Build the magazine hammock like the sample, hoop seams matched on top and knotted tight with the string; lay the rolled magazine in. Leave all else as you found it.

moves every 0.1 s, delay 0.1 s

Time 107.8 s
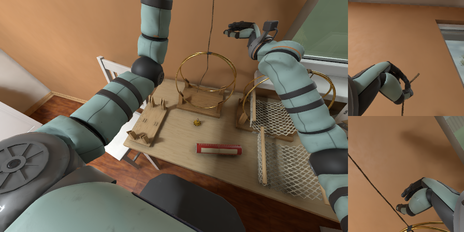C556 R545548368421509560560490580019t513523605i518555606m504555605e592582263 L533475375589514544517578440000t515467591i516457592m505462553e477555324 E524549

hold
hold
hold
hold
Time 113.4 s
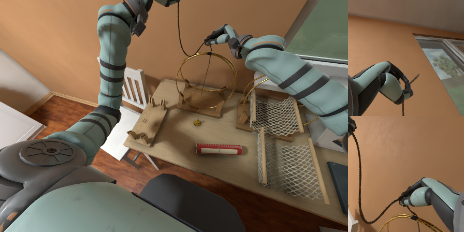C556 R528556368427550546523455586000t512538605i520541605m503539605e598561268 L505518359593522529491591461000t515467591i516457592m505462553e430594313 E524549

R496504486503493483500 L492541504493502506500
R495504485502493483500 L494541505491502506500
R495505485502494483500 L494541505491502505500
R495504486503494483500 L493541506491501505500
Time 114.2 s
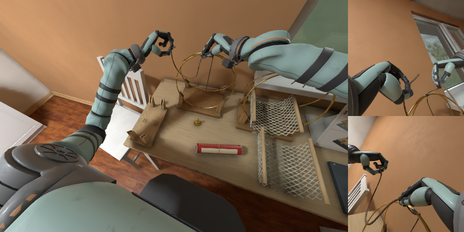C556 R525563357452578540481446582000t512538605i520541605m503539605e602542267 L496556363590540515475578443000t515467591i516457592m505462553e415604298 E524549

R497502491501497491500 L496524503494500504500
L498512501
R500498497500499499500 L500503499
L501499498500500501500
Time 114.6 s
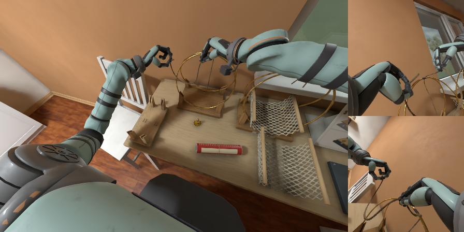C556 R523565353463584540467448579000t512538605i520541605m503539605e602538267 L494570365588547509470570435000t515467591i516457592m505462553e414605295 E524549

hold
hold
hold
hold
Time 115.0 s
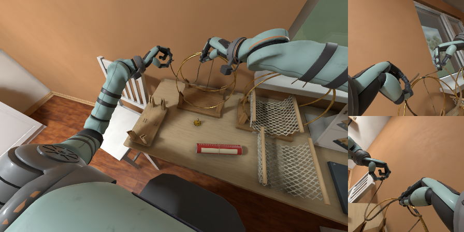C556 R523565353463584540467448579000t512538605i520541605m503539605e602538266 L494571364587548509469570435000t515467591i516457592m505462553e413605295 E524549

hold
hold
R500499499500498499500 L508509503499500501500
R499499499500495498500 L517521507498499503500
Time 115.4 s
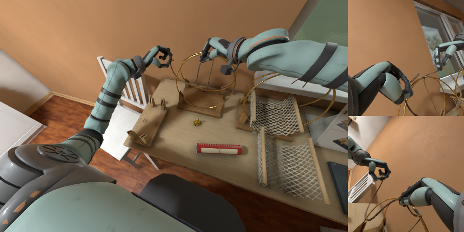C556 R523565353463584540467448579000t512538605i520541605m503539605e602538266 L494571364587548509469570435000t515467591i516457592m505462553e413605295 E524549

R498499500500492498500 L524531509497499504500
R498499500500491497500 L527536511497498505500
R498498500501491497500e491481502 L529536510497498505500
R498498500501491497500 L530532508498499505500
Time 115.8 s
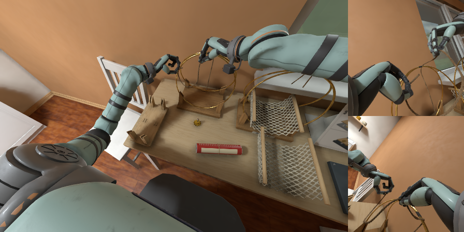C556 R522565353462585535456450575000t512538605i520541605m503539605e599530267 L503584369585553509467565432000t515467591i516457592m505462553e420608296 E524549

R498498499500491496500 L532523503500500504500
R498498499500490496500 L532513498501501503500
R498499499500490497500 L532507495502501502500e526504503
R498499499500490497500 L533503494504502502500
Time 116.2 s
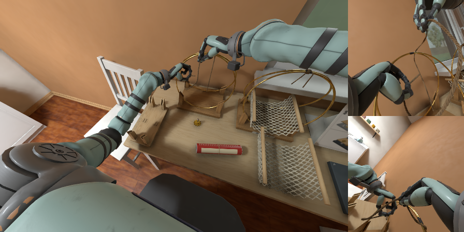C556 R521565354462587530444452567000t512538605i520541605m503539605e598533269 L517596371582557508463562431000t515467591i516457592m505462553e431610297 E524549

R497499499501490497500 L533501494505503502500
R497499500501490497500 L530501495506504501500
R497499500500491497500 L525501497509506501500
R497499500500491497500 L520501500512507501500
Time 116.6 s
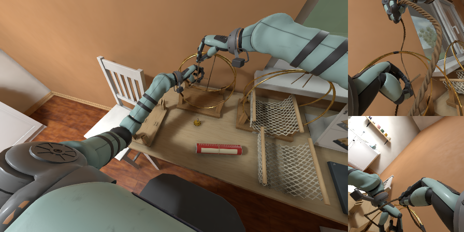C556 R520565354462589525432455558000t512538605i520541605m503539605e595542271 L531598369581558508458566438000t515467591i516457592m505462553e440610299 E524549

R498499500501491497500 L519501502514508501500
R498499500500492497500 L519501503516509501500
R498499499500493497500 L519501503516510501500
R499498499500495498500 L519501503516510501500
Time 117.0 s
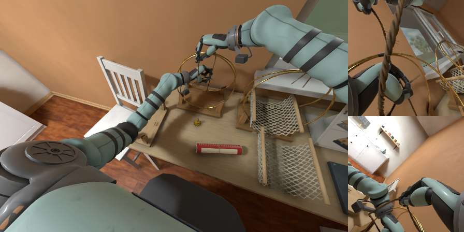C556 R519565355463591520423458548000t512538605i520541605m503539605e591545274 L540599370581558510451576458000t515467591i516457592m505462553e448607303 E524549

L519501503516509501500
R500498498 L518501502515508501500
R500498498501500500500 L514500501512507501500
L509500501508505501500
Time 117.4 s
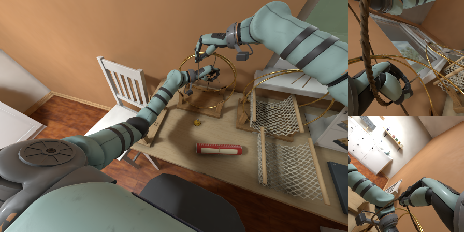C556 R519565355464591518420459544000t512538605i520541605m503539605e589545275 L548600372582556512446583484000t515467591i516457592m505462553e459603306 E524549

L505499500505502501500
hold
hold
hold
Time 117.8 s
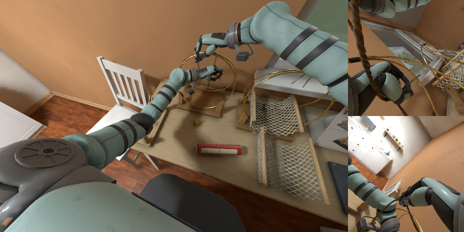C556 R519565355464591518420459544000t512538605i520541605m503539605e589545275 L551601373582556513445583493000t515467591i516457592m505462553e462600307 E524549

hold
hold
hold
hold
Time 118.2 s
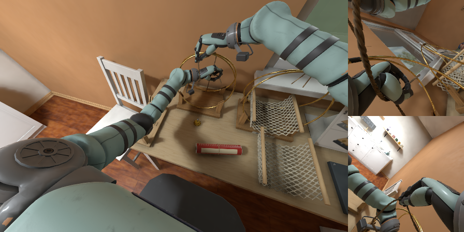C556 R519565355464591519420459544000t512538605i520541605m503539605e589545275 L551601373582556513445583493000t515467591i516457592m505462553e462600307 E524549

hold
R501505498
R502511497
R502512496
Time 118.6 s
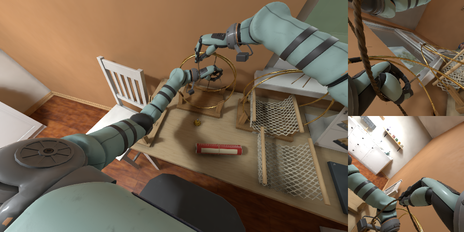C556 R519566355464591519420459544000t512538605i520541605m503539605e589546275 L551600373582556513445583493000t515467591i516457592m505462553e462600307 E524549

R503512496
R503512497
R502510497m500498499
R501506497t501504499i499497499m500503500
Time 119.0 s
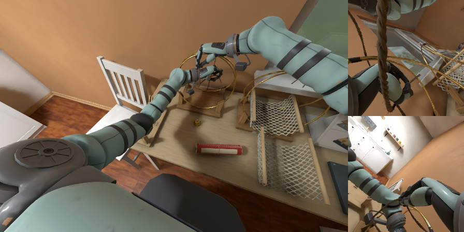C556 R520573354464591519420459544000t512538605i520541605m503539605e591550274 L551601373582556513445583493000t515467591i516457592m505462553e462600307 E524549

Rt500491500i499508501m500512501
Rt500484500i499516501m500518501
Rt501484499i499518500m500516500
Rt500485499i498514500m500511500
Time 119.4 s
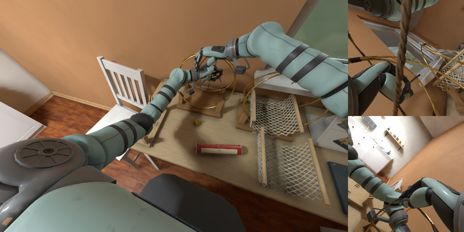C556 R521575354464591519420459544002t512533605i519547606m503548606e591551274 L551601373582556513445583493000t515467591i516457592m505462553e462600307 E524549

Rt500493499i499506499
hold
hold
hold
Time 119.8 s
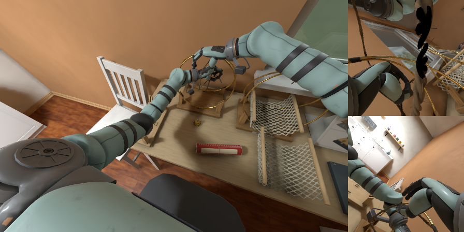C556 R520575354464591519420459544026t513520604i518559605m503559606e591551274 L551601373582556513445583493000t515467591i516457592m505462553e462600307 E524549

R500497498
R501492495
R503488491
R503486490e507491496
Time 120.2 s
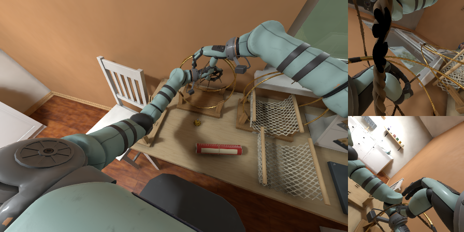C556 R521573353464591519420459544026t513520604i518559605m503559606e592550273 L551601373582556513445583493000t515467591i516457592m505462553e462600307 E524549

R503487491e505491498
R501492494
R500497497
hold
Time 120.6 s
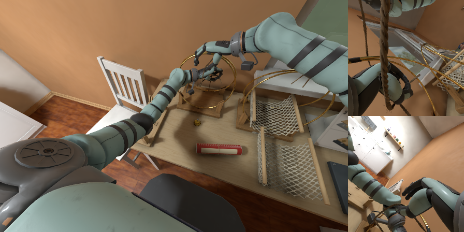C556 R522569350464591519420459544026t513520604i518559605m503559606e595547272 L551601373582556513445583493000t515467591i516457592m505462553e462600308 E524549

hold
hold
hold
hold
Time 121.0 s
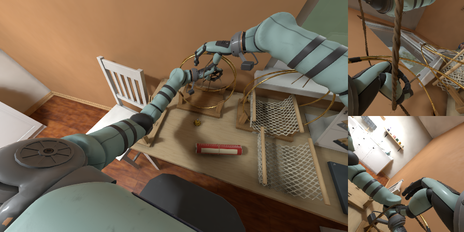C556 R522569350464591519420459544026t513520604i518559605m503559606e595547271 L551601373582556513445583493000t515467591i516457592m505462553e462600307 E524549

hold
hold
R496500502498500496500t500496500i500504500m500504499
R492502505496500493500t500490500i500510500m500510499
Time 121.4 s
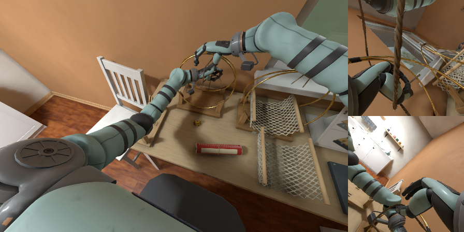C556 R522569350464591519420459544026t513520604i518559605m503559606e595547272 L551601373582556513445583493000t515467591i516457592m505462553e462600307 E524549

R489502507495500491500t500485500i500515500m500515499
R488503507495500490500t500484500i500515500m500515500
R488503507496501490500
R489503507496501490500t500494500
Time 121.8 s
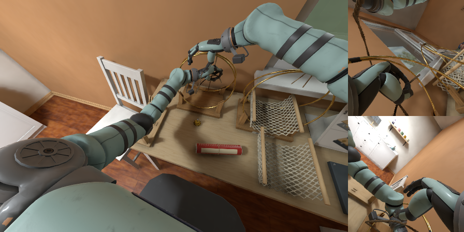C556 R519571353473596512416471546048t513510604i518570605m503570605e586542276 L551601373582556513445583493000t515467591i516457592m505462553e462600307 E524549

R490502506496500491500
R492501504497500493500
R496501502
hold
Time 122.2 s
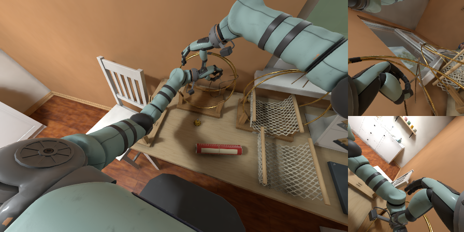C556 R514573356488599505413487548063t512501604i518577605m503577605e575538280 L551601373582556513445583493000t515467591i516457592m505462553e462600307 E524549

R500498498500500500500
hold
hold
hold
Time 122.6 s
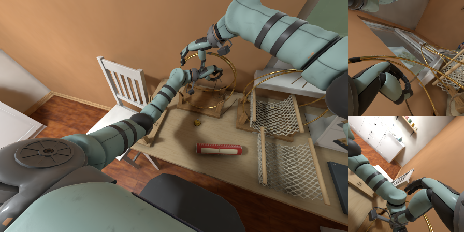C556 R514573357489599505413488548063t512501604i518577605m503577605e573538281 L551601373582556513445583493000t515467591i516457592m505462553e462600307 E524549

hold
hold
hold
hold
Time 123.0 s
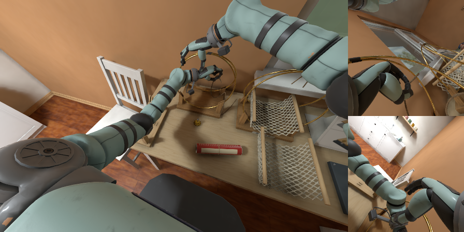C556 R514573357489599505413488548063t512501604i518577605m503577605e573538280 L551601373582556513445583493000t515467591i516457592m505462553e462600307 E524549

R505495494500503503500t500503500i500497500m500498500
R511492491499506507500t500508500i500491500m500493500
R516489488498509511500t500513500i500487500m500488500
R518487486498511513500t500512500i500487500m500488500e536500484 L500498498499500500500
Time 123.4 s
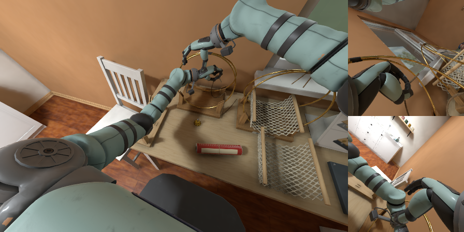C556 R516572355484599505416484552059t513504604i518574605m503575605e579538279 L551600373582556513445583493000t515467591i516457592m505462553e462600307 E524549

R519486484498511514500t500511500i500488500m500488500e536499482 L496497497496498499500
R519486484498511514500t500510500i500489500m500488500 L490497496492496499500
R518486485498511514500t500509500i500496500m500495500 L485497496488495498500
R518487485498511514500t500503500i500496500m500495500 L482496495486493498500
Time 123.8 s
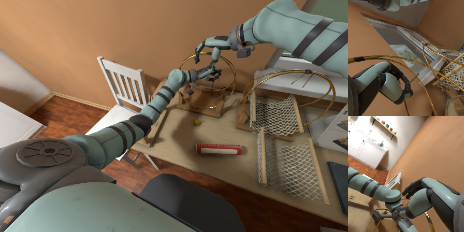C556 R523566349466594507431470566030t513517604i518559605m503560605e595537271 L549600372582556512446583486000t515467591i516457592m505462553e459602306 E524549

R518488486498511514500t500503500 L481496495485492498500
R518490488498511514500 L480496495484492497500
R518492489498511514500t501506498i500495499m500497499 L480495495484493497500
R518493490498511514500t500501500i500499500m501500500 L481495494485493497500
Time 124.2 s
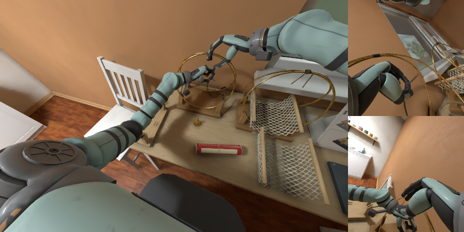C556 R531561344448585512451459577021t513522605i518556605m503556605e607538261 L541599371583555508451578461000t515467591i516457592m505462553e449607303 E524549

R517493490498511514500t500504499i500497499m500498499 L482496495486493497500
R517494490498511514500t500498501i500502501m500501501 L481495495487494497500
R517494490498511513500 L476493494491495498500
R517494490498511513500 L471491493494497499500
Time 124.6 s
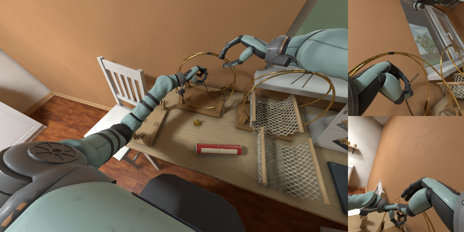C556 R537559341435574519472454584016t513525604i518553605m503555605e615537252 L534598369584554505459571443000t515467591i516457592m505462553e439609301 E524549

R516493490498511514500i500501500 L469490492496499500500e477501493
R515493490498511514500 L468488492498499500500
R516494490498512513500 L471483492
R516493490498512513500e500480487 L476477491500498500500
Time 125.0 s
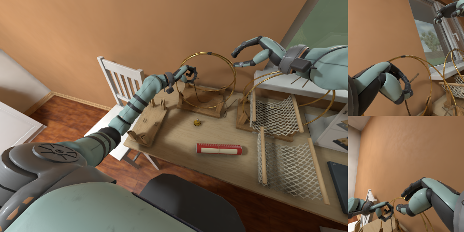C556 R546556337424558531500453588020t513523605i518555605m503556606e619528243 L519594366584553505462566435000t515467591i516457592m505462553e427609298 E524549

R517493490498512514500e504492486 L485469490502497500500
R517494490498511514500e503494488 L495462489503497501500
R517493490499511513500e504495487 L501459489504497502500
R517494490498511513500e503498489 L502459489504497502500
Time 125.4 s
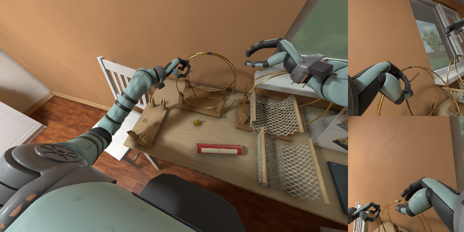C556 R553553333421543543525458587020t513523605i518555605m503556606e620521236 L512581363584554509464567435000t515467591i516457592m505462553e421607298 E524549

R516494491498511513500 L502457489504497501500
R514495491498511513500 L502458489504497501500
R511495492499508510500 L502459490504497501500
R507495494500506507500 L502459490503497500500
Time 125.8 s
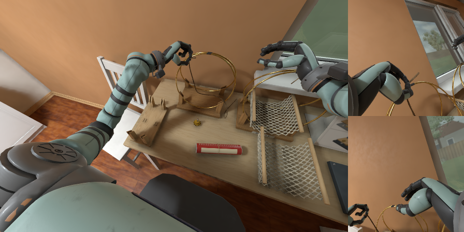C556 R560551331422530554545467583020t513523605i518555605m503556606e621519231 L513566359582555516465569437000t515467591i516457592m505462553e423603304 E524549

R504497497 L504459491503497499500
L505459493503496498500
R500499499500500500500 L506459494502496497500
L507459494502496495500e523485517
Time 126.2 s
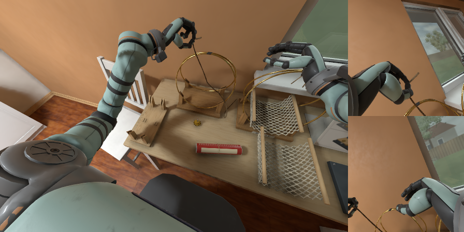C556 R563549329424523560554472579020t513523605i518555605m503556606e622520229 L514548356581554523469573439000t515467591i516457592m505462553e427596312 E524549

R499498499 L508459494502496495500e525485516
L508459495502496495500e524482516
L507459495501496494500e523480515
L507459495501496494500e524478514
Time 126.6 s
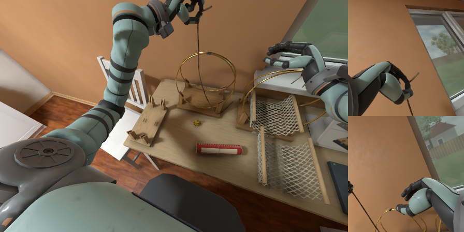C556 R563549329424523560554472579020t513523605i518555605m503556606e622519229 L518528354583547530478576439000t515467591i516457592m505462553e437588319 E524549

L508459495502496495500e524477513
L508459495502496495500
L507459495502496495500
L507460495502495495500
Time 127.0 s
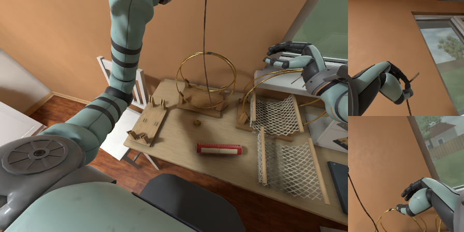C556 R563549329424523560554472579020t513523605i518555605m503556606e622519229 L522510352584540535488579439000t515467591i516457592m505462553e447577325 E524549

L507459495502495494500
L507459495502496494500
L507460495501496495500
L507461495501496495500
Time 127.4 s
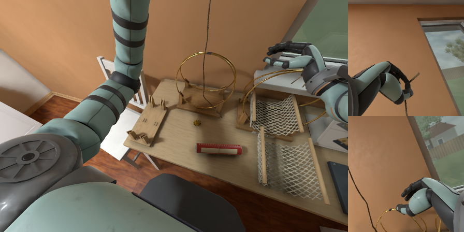C556 R563549329424523560554472579020t513523605i518555605m503556606e622519229 L525493351585533542498580441000t515467591i516457592m505462553e457565328 E524549

L505466495502496495500
L504474496502497496500
L501485498
hold
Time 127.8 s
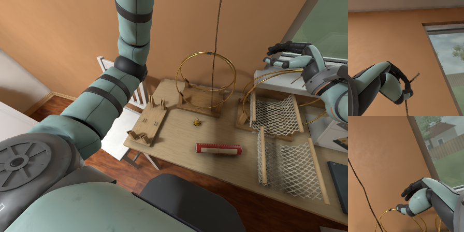C556 R563549329424523560554472579020t513523605i518555605m503556606e622519229 L528478350584526547507581442000t515467591i516457592m505462553e465554329 E524549

hold
hold
L499499498
hold
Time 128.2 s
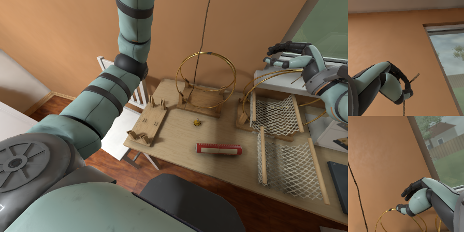C556 R563549329424523560554472579020t513523605i518555605m503556606e622519229 L528477350584526547507581442000t515467591i516457592m505462553e465553329 E524549

R498498499
hold
hold
hold
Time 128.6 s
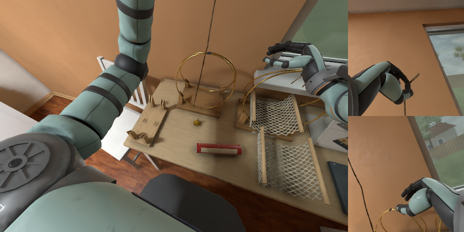C556 R563549329424523560554472579020t513523605i518555605m503556606e622519229 L528477349584526547507581442000t515467591i516457592m505462553e465553329 E524549

hold
hold
hold
hold
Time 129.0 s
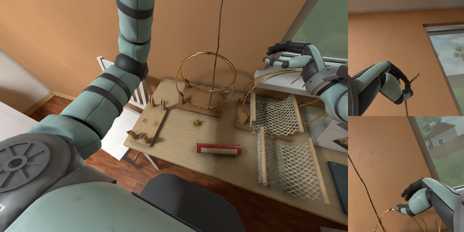C556 R563549329424523560554472579020t513523605i518555605m503556606e622519229 L528478349584526547507581442000t515467591i516457592m505462553e465553329 E524549

hold
L497498500
L495497501
L492496503
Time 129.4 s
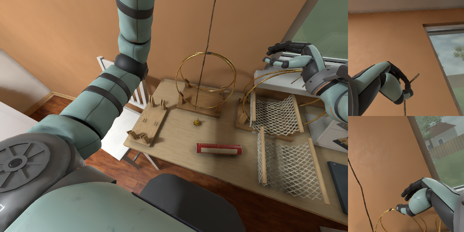C556 R563549329424523560554472579020t513523605i518555605m503556606e622519229 L528477350584526547507581442000t515467591i516457592m505462553e465553329 E524549

L490496505499499500500
L487495506
L484493508499499499500
L480493510499498499500
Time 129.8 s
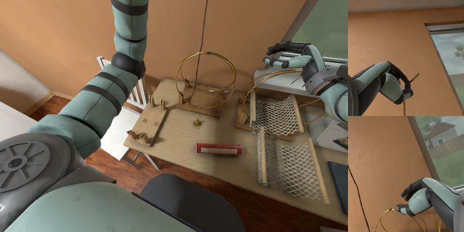C556 R563549329424523560554472579020t513523605i518555605m503556606e622519229 L524476352584526547508581442000t515467591i516457592m505462553e463552329 E524549

L478492512
L475491514499498500500
L472490516499498500500
L472489519499497499500
